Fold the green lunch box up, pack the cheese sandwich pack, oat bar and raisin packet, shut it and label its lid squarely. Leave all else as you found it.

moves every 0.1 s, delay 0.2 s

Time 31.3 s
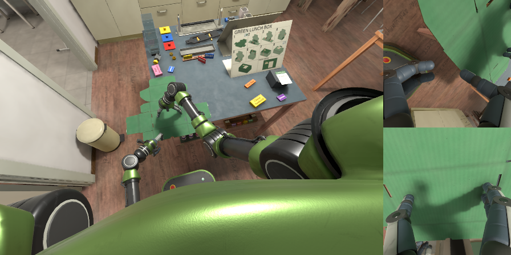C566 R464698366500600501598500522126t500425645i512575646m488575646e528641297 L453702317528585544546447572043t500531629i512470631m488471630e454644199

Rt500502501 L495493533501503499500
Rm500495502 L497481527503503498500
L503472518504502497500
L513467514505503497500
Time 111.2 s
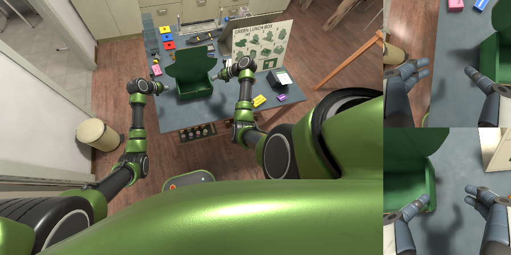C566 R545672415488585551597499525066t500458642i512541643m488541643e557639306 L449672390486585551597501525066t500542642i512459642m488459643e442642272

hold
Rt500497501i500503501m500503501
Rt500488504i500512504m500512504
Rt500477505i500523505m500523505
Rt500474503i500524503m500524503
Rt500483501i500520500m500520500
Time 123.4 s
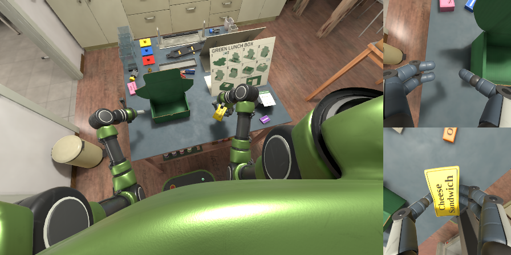C566 R541671356502600507588501453042t500470645i512529646m488529646e551651265 L418671350486585551597501525040t500529630i512472631m488472631e440650241

R439489513504479500500t500501500
R439493513504480500500
R439497513503481500500
R439500513503482500500
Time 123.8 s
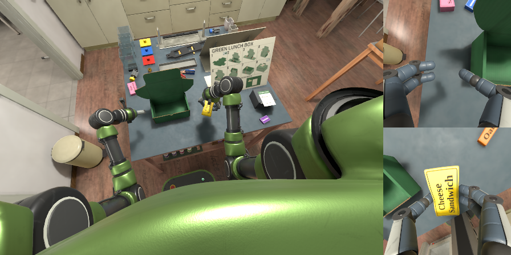C566 R523666360502599511597501476042t500470646i512529646m488529646e549650273 L418671350486585551597501525040t500529630i512472631m488472631e440650241

R439503513504482500500
R439505513504482501500
R439506513504482501500
R440506513504483501500
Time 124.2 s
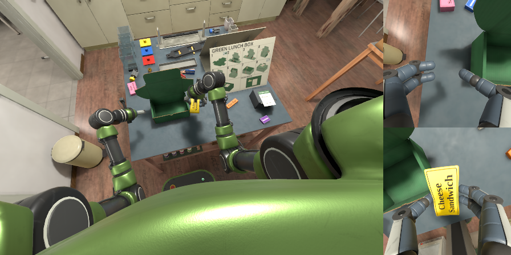C566 R504666365500599514600500496042t500469646i512529646m488529646e544648281 L418671350486585551597501525040t500529630i512472631m488472631e440650241

R444506512503484500500
R451505510503486500500
R462504508502489500500
R473502505502492501500
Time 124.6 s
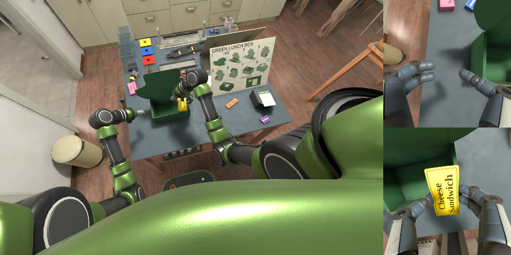C566 R485668369497598518599500514042t500469646i512529646m488529646e538646289 L418671350486585551597501525040t500529630i512472631m488472631e441650241

R484500503
R492500501501497501500
R497499500
hold
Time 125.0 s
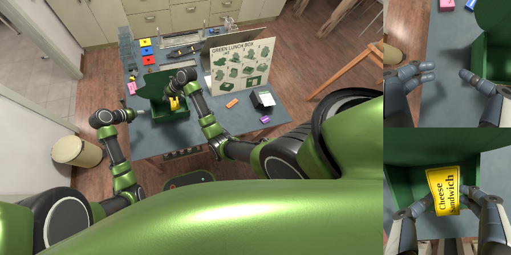C566 R475670371495598519597500525042t500469646i512529646m488529646e533643293 L419672349486585551597501525040t500529630i512472631m488472631e441650240

hold
hold
R500514503
R500530506
R500544507
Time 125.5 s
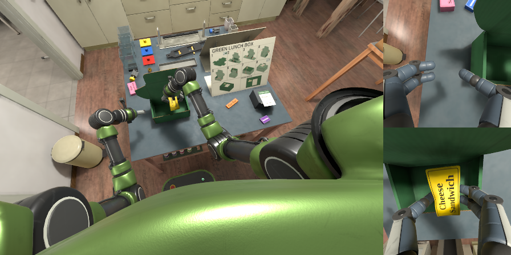C566 R474670372495598520597500526042t500469646i512529646m488529646e533643293 L419671349486585551597501525040t500529630i512472631m488472631e441650240

R500549504
R501545501
R501539499
R501533499
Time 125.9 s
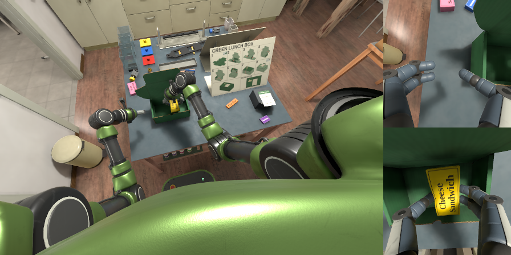C566 R473681374495598520597500526042t500469646i512529646m488529646e533644293 L419671349486585551597501525040t500529630i512472631m488472631e441650240

R501528499
R501519499
hold
hold
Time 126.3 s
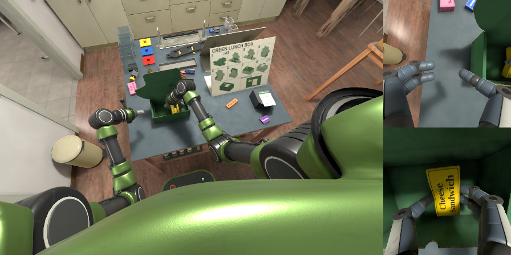C566 R473692374495598520597500526042t500469646i512529646m488529646e534644291 L419671350486585551597501525040t500529630i512472631m488472631e441650241

hold
R500500499
hold
hold
hold
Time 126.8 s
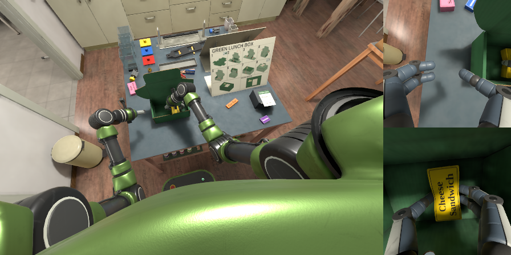C566 R473695374495598520597500526042t500469646i512529646m488529646e534644291 L419671350486585551597501525040t500529630i512472631m488472631e441650241

hold
Rt500498500i500502500m500502500
Rt500494500i500506500m500506500
Rt500492500i500508500m500508500
Ri500507500m500507500
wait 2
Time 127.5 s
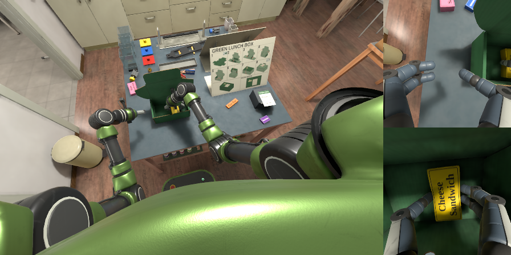C566 R473695374495598520597500526052t500465646i512534646m488534646e534644291 L419671350486585551597501525040t500529630i512472631m488472631e441650241

hold
R501497500
R501488499
R501475499
R501461498
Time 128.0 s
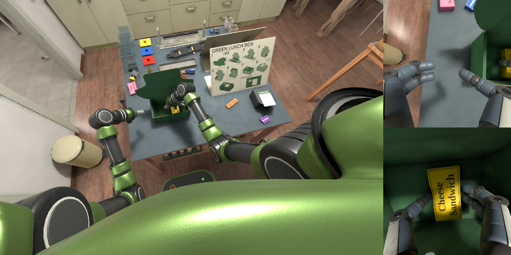C566 R473695374495598520597500526059t500461646i512538646m488537646e534644291 L419671350486585551597501525040t500529630i512472631m488472631e441650241

R501450496
R501442494
R502441493
R502455494
